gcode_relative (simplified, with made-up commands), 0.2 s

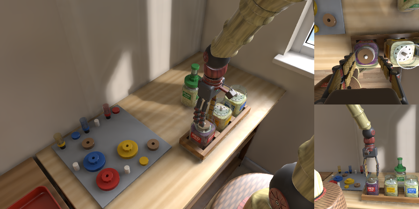R 404 -238 187, -1 0 -100, 0 -100 0, 66. Base. Camera 101 336 854, 51 -51 -70, -71 -70 -1

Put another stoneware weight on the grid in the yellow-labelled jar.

G91 G1 X6.4 Y6.9 Z11.8 A0.0 B0.0 C0.0 S71.7
